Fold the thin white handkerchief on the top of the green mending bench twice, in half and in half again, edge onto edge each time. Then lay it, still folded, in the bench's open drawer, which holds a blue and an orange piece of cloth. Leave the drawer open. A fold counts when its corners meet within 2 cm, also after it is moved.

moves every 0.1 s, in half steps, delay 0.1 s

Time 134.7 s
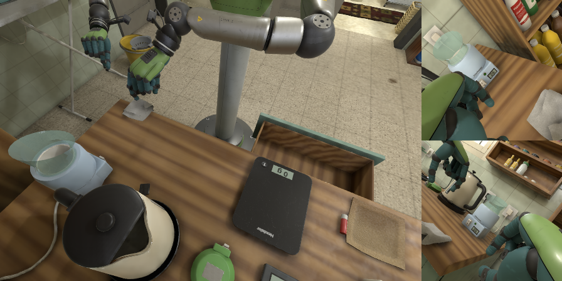C557 R405608403511574434513433427007t515531624i516563625m506544574r490540566l479539560e395536517 L452602360487598488573518566029t515484625i515423626m506457574r490460566l479461559e562560366

R500498498
hold
hold
L502510512493500508500t501502500i500498500
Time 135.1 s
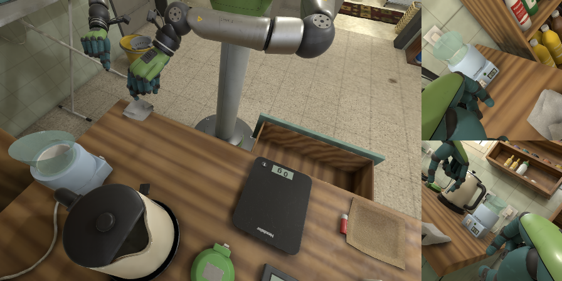C557 R405608403511574434513433427007t515531624i516563625m506544574r490540566l479539560e395536517 L452602360487598488573518566029t515484625i515423626m506457574r490460566l479461559e562560366

L507522525483498516500t501505500i500495500
R502500500 L510536539475496526500t500505500
L511546551468496533500
L512550557467498536500e526584535
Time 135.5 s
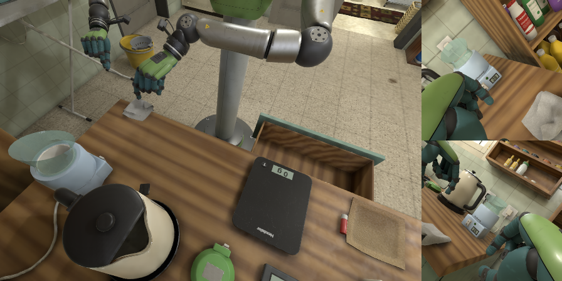C557 R405608403511574434513433427007t515531624i516563625m506544574r490540566l479539560e395536517 L453608367470591471567542562036t515488625i515418626m506457574r490460566l479461559e567572370

L512552557465498536500e521584543
L509550551465496536500e515582550
L506550548465496538500e508578556
L498556539465496536500e492570557
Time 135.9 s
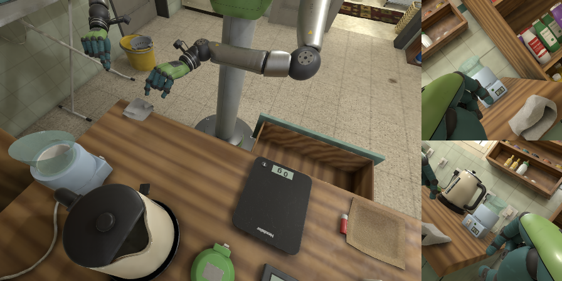C557 R405608403511574434513433427007t515531624i516563625m506544574r490540566l479539560e395536517 L454617378448568449549573548037t515489625i515418626m506457574r490460566l479461559e571590380

L487562527466494534500e472558559
L476560513469494529500e457546556
L474550501474494524500e449532550
L477540497479494519500
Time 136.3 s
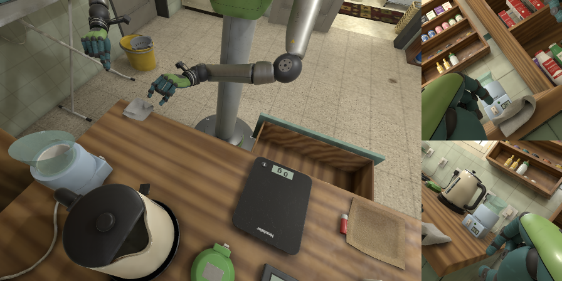C557 R405608403511574434513433427007t515531624i516563625m506544574r490540566l479539560e395536517 L450629381438542434529591531037t515489625i515418626m506457574r490460566l479461559e563600392

L483528495486496513500
L491514498493498506500
hold
hold
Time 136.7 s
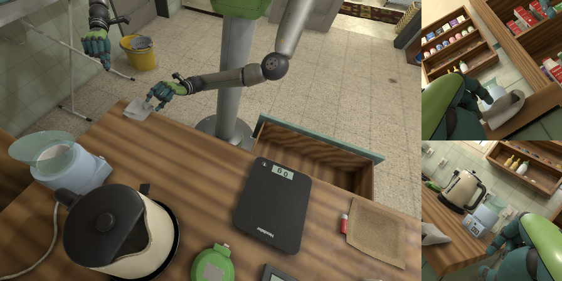C557 R405608403511574434513433427007t515531624i516563625m506544574r490540566l479539560e395536517 L447632381437534430523594525037t515489625i515418626m506457574r490460566l479461559e557602397

L497492495
L493484487
L492486481
L489492476
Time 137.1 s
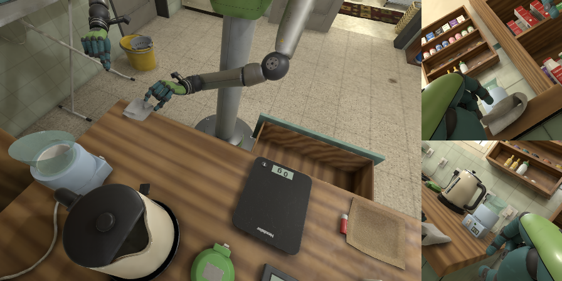C557 R405608403511574434513433427007t515531624i516563625m506544574r490540566l479539560e395536517 L446630378437534430523594525037t515489625i515418626m506457574r490460566l479461559e557601395

L488496474
L489498478t500496500i500502500e496500501
L492498483t500490500i500508500e499504506
L493500487t500487500i500512500e502506508
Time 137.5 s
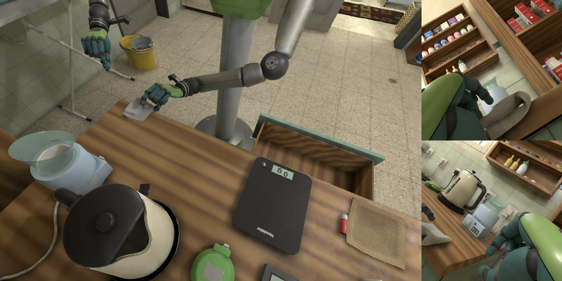C557 R405608403511574434513433427007t515531624i516563625m506544574r490540566l479539560e395536517 L444629373437534430523594525032t515485625i515420626m506457574r490460566l479461559e556601395

L496498493t500489500i500512500e504508507
L499496496t501496499i500503499r500500499e506508507
L499494496t501489498i501507498m500500498r500500497l500499498
L500492498t501484497i501510498m500500497l501500497
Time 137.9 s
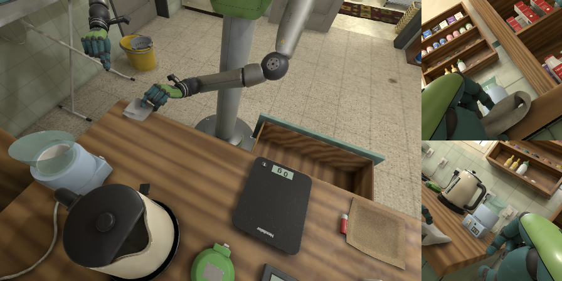C557 R405608403511574434513433427007t515531624i516563625m506544574r490540566l479539560e395536517 L444629373437535430523594526022t515481624i516430625m506457574r490460565l479461559e557602397

L500490500i501510498m500500497r500500497l501500497
L500490500m500500497r500500497l501500498
L502492500t500490498i500504499m500500497r500500497l500500498
L502494500i500503500m500500497r500500497l500500498
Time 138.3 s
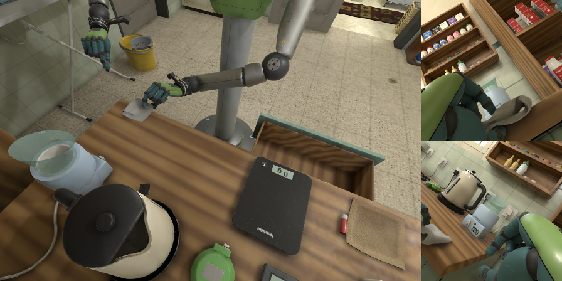C557 R405608403511574434513433427007t515531624i516563625m506544574r490540566l479539560e395536517 L444627374437534430523594525005t516468623i517440623m507457569r490460562l479461556e558602396

L502494500t500496499i500502500m500500497r500500497l500500498
L502494502t499499500i499500501m500500497l500499498
Lt499501501i499498501m500500497r500499498
L501498504t499503501i499497501m500499499l500499499
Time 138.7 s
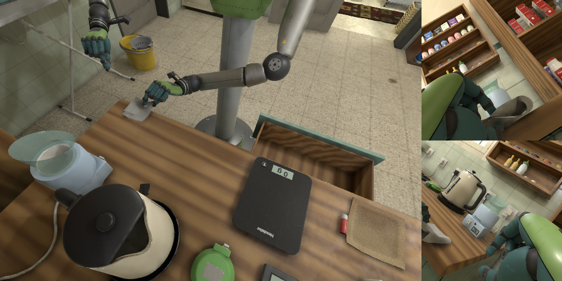C557 R405608403511574434513433427007t515531624i516563625m506544574r490540566l479539560e395536517 L444626374437534430523594525002t516465622i516441624m507456566r490460559l479460553e559602396

Lm500499501r499498500l500500501
Lt500502501i500498501m500500503r500499502l500500502
Lt499506501i499494501m499501509r500501508l500501507
Lt499506501i499494501r500501507
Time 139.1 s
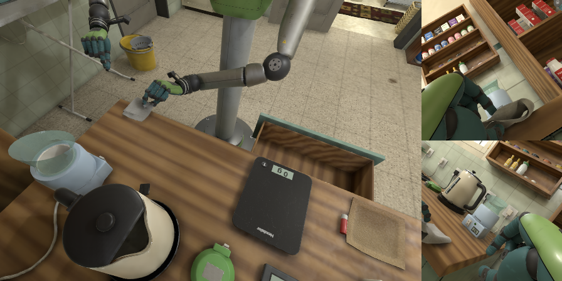C557 R405608403511574434513433427007t515531624i516563625m506544574r490540566l479539560e395536517 L444626374437534430523594525007t515469624i516437625m507457569r490459561l478460555e559602396

Lt500505501
Li500498500
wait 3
L500498500
hold
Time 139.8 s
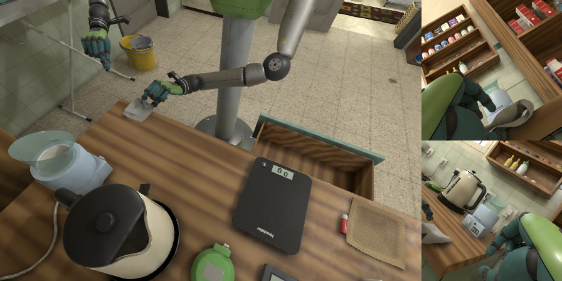C557 R405608403511574434513433427007t515531624i516563625m506544574r490540566l479539560e395536517 L444626374437534430523594525014t515474625i515432625m506457574r490460566l478461560e559602396

hold
Lt500498500
L500498502t500494500i500504500
L503498504t500494500
L503498504t500494500i500504500
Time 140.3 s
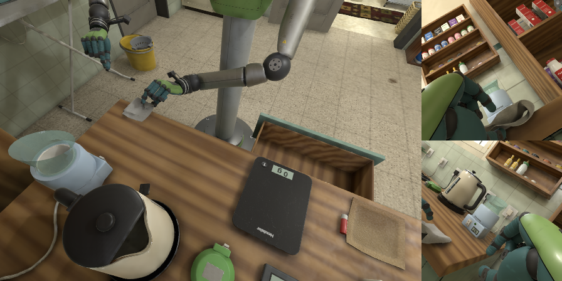C557 R405608403511574434513433427007t515531624i516563625m506544574r490540566l479539560e395536517 L444626374437534430523594525011t515471625i515434625m506457574r490460566l478461560e559602396

Lt500495500i500504500
Lt500495500i500504500
Lt500495500i500505500
L500500498t500495500i500505500
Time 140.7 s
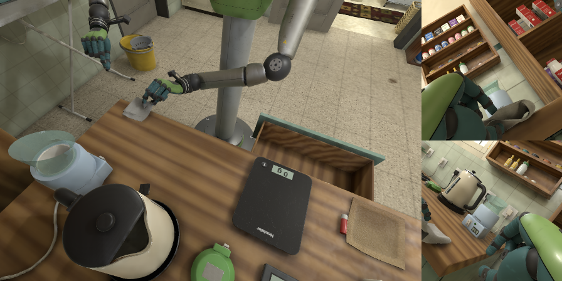C557 R405608403511574434513433427007t515531624i516563625m506544574r490540566l479539560e395536517 L445625375437534430523594525002t515465625i516438625m506457574r490460566l478461560e559602396

Lt500495500i501505500
L498498498t500495500i501505500
Lt500494500i501505500
L500500500t500493500i500506500
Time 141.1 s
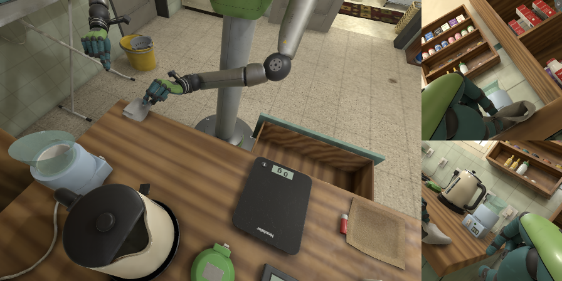C557 R405608403511574434513433427007t515531624i516563625m506544574r490540566l479539560e395536517 L445625374437534430523594525000t515461625i516442626m506457574r490460566l478461560e559602396

Lt500493499i500507499
Li501509498
Lt501491498i501508498
Lt501486496i502512496m501500498r500500499l501500498
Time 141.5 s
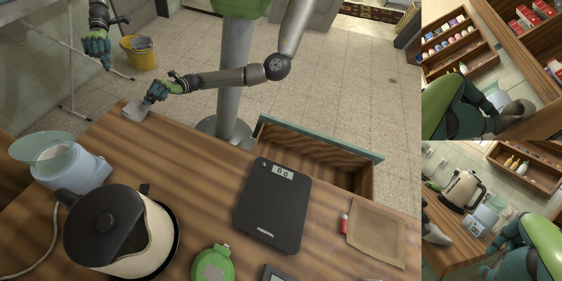C557 R405608403511574434513433427007t515531624i516563625m506544574r490540566l479539560e395536517 L445625374437534430523594525000t514460626i516444627m506457574r490460566l478461560e559602396

Lt502481494i503516494m501500497r500500497
R502500498 Lt502481494i503518494l501500497
R510500481507492503500 L500500502m500500497r500500497
R521502465511484506500 Lm500500497r500500497l501500497
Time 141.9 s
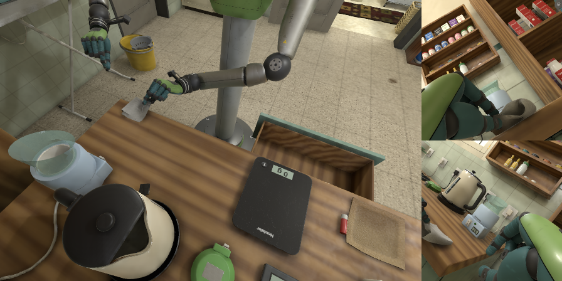C557 R406608402511575435513434426007t515531624i516563625m506544574r490540566l479539560e394537515 L445625374437534430523594525000t515458626i516442627m507457572r490460563l479461557e559602396

R527502455516482507500 L501500504m500500497
R529500453516480509500 L503500504m500500497r500500497l500500498
R529500451516480509500 L503500504m500500497r500500497l500500498
R529502451516480509500 L501500504m500500497l500500498
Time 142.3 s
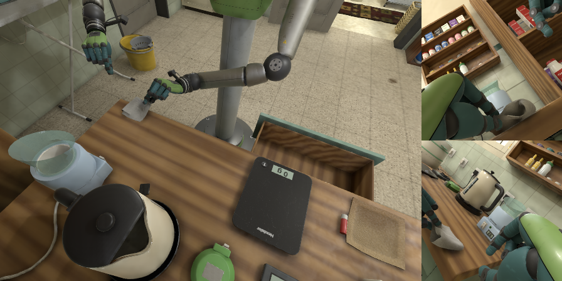C557 R412609393516583446528444422007t515531624i516563625m506544574r490540566l479539560e392540506 L445625375437534430523594525000t514459626i516443627m506456569r490460560l479461555e560602396

R530502449516478509500 L501500504m500500497r500499497l500499498
R530502449519478510500 L503500504m500500497l500499498
R533502444521478510500 L503500504m500500497
R542502430525472511500e496454374 L503500505m500499498r500499499l500499499
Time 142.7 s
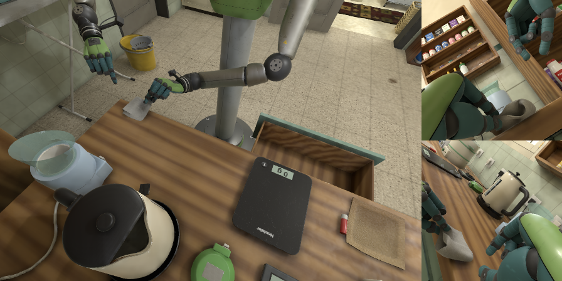C557 R419609382517590460544457422007t515531624i516563625m506544574r490540566l479539560e389538490 L445625376437534430523594525000t514459626i516443627m506456565r490459557l479460552e560603396

R547506423528468515500 L503500505m500499498l500499499
R549512424526470515500 Lr499498499
R548520439521476512500 L500500502
R546530456511486506500
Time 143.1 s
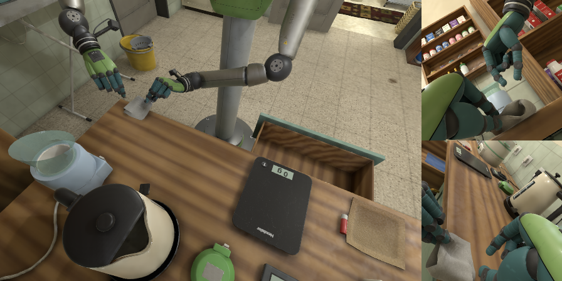C557 R429612367515597481565476427007t515531624i516563625m506544574r490540566l479539560e393529459 L446625377437534430523594525000t514459626i516443627m506455563r490458556l478459551e560603397

R541536473
R532532485
R522522489
R509510494
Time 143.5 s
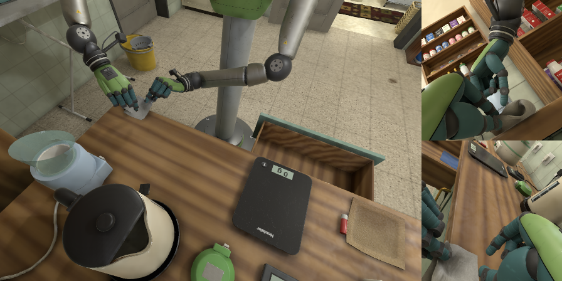C557 R437618361514598485568480429007t515531624i516563625m506544574r490540566l479539560e396532451 L446625377437534430523594525000t514459626i516443627m506455563r490457556l478459551e560603396

hold
R500500500
hold
hold
R498508502
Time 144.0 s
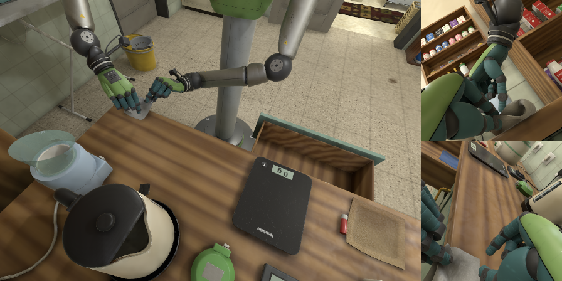C557 R438619360514598485568479429007t515531624i516563625m506544574r490540566l479539560e396532451 L446625377437534430523594525000t514459626i516443627m506455563r490457556l478458551e560603396

R497514505
R497518505
R497520505
R498518502
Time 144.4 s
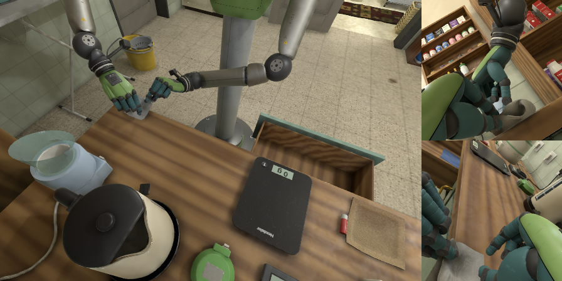C557 R437623361514598485568479429007t515531624i516563625m506544574r490540566l479539560e396535451 L446625377437534430523594525000t514459626i516443627m506455563r490457556l478458551e560603396

R500516500
R502510500
R500508500
R500504500
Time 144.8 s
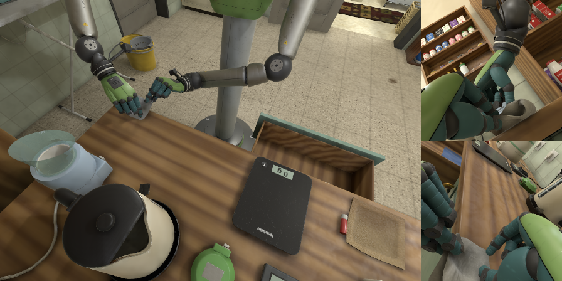C557 R437625361514598485568479429007t515531624i516563625m506544574r490540566l479539560e396537451 L446625377437534430523594525000t514459626i516443627m506455563r490457556l478459551e560603396

R502502500
R505502497t500500501
R507502494
R507502492
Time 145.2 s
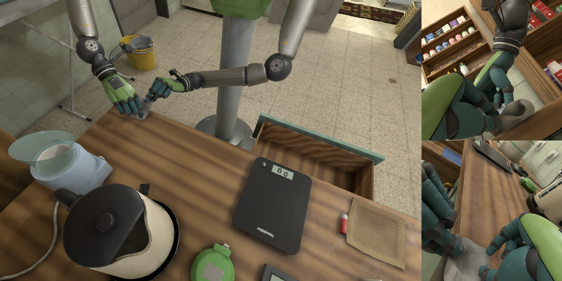C557 R438625361514598485568479429007t515531624i516563625m506544574r490540566l479539560e396537450 L446625377437534430523594525000t514459626i516443627m506455563r490457556l478458551e560603396

R507502492
R509504492
R509504492
hold
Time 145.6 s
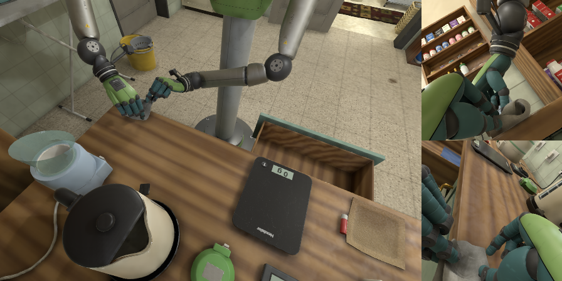C557 R440625359514598485568479429006t515532625i516563625m506544574r490540566l479539560e397537448 L446625377437534430523594525000t514459626i516443627m506455563r490457556l478458551e560603396

Rt499499500
R502504500
hold
hold
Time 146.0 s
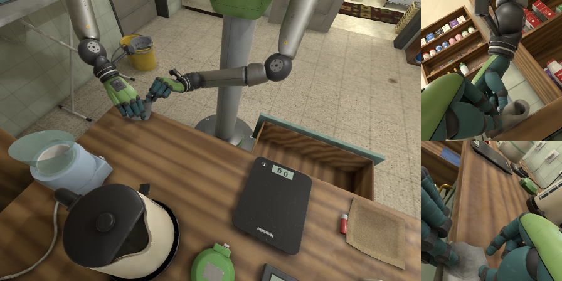C557 R440625359514598485568479429007t515531625i516563625m506544574r490540566l479539560e397537448 L446625377437534430523594525000t514459626i516443627m506455563r490457556l478458551e560603396

hold
R500492500
R498478498t499500500
R491464496
R482458494498498498500
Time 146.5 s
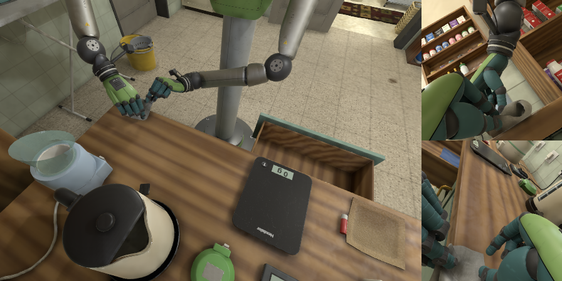C557 R440622358514598485568479429007t515531625i516563625m506544574r490540566l479539560e397534449 L446625377437534430523594525000t514459626i516443627m506455563r490457556l478459551e560603396

R462470494491492488500t501500500
R442486496483484477500 L500500500502502500500
R422496498478482472500 L498496498505502495500
R418498497477482470500 L499488496511502492500
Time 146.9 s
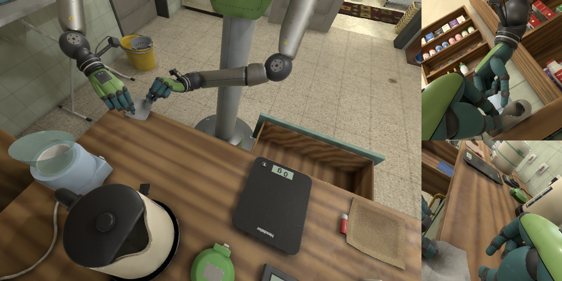C557 R430617357526594478570466437007t515531625i516563625m506544574r490540566l479539560e395544455 L446625377437535431524594526000t514459626i516443627m506455563r490457556l478459551e561603396

R417498495477480470500 L500478492516504488500
R423500494478482472500 L498472490519506486500
R436500495481486477500 L498466488526508480500e519476465
R453500498486488482500 L496458489532508475500e516466460
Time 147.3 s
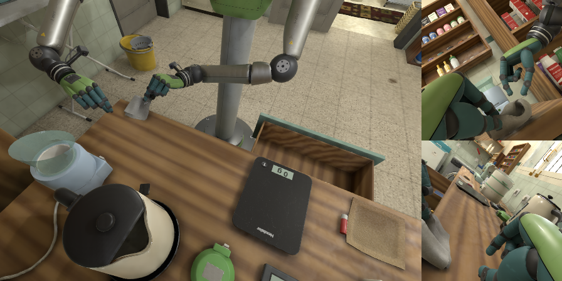C557 R413616356549581468567442454007t515531625i516563625m506544574r490540566l479539560e401557447 L446621375439550438534586537000t514459626i516443627m506455563r490457556l478459551e565599390

R477500499 L495456487533510473500e511458455
R496502499500498498500 L495458487533512473500
L497462486531514473500
L497466486531516471500
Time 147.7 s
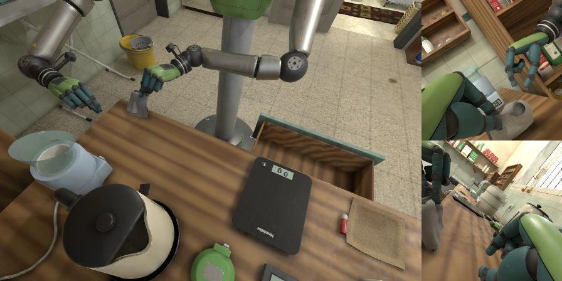C557 R409615356555577466566436460007t515531625i516563625m506544574r490540566l479539560e404561442 L445613373448575458553566552000t514459626i516443627m506455563r490457556l478459551e567589380

L499470484530518469500e493420446
L499468484528518469500e489412449
L497470484529518471500e485414458
L497470486531516471500
